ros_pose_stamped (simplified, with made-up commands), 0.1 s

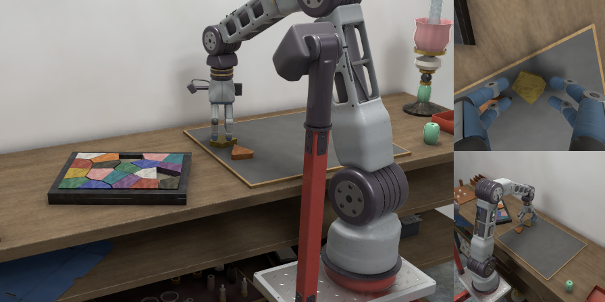R 792 115 46, 0 0 -100, 91 -41 0, 64, tips 19 -40 142, 18 40 141, -18 41 142, -18 -41 142. Camera -587 785 620, 83 -41 -38, -44 -90 1
pose: {position: {x: 0.7922, y: 0.1151, z: 0.0462}, orientation: {x: 0.840, y: 0.542, z: 0.000, w: 0.000}}
gripper: {position: 0.0644}
thumb: {thumb_x: 0.0189, thumb_y: -0.0400, thumb_z: 0.1415}
index: {index_x: 0.0184, index_y: 0.0404, index_z: 0.1415}
middle: {middle_x: -0.0184, middle_y: 0.0407, middle_z: 0.1417}
ring: {ring_x: -0.0184, ring_y: -0.0405, ring_z: 0.1417}

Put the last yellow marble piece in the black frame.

pose: {position: {x: 0.7923, y: 0.1160, z: 0.0382}, orientation: {x: 0.840, y: 0.542, z: 0.000, w: 0.001}}
gripper: {position: 0.0592}
thumb: {thumb_x: 0.0189, thumb_y: -0.0370, thumb_z: 0.1365}
index: {index_x: 0.0184, index_y: 0.0364, index_z: 0.1365}
middle: {middle_x: -0.0184, middle_y: 0.0367, middle_z: 0.1367}
ring: {ring_x: -0.0184, ring_y: -0.0366, ring_z: 0.1367}
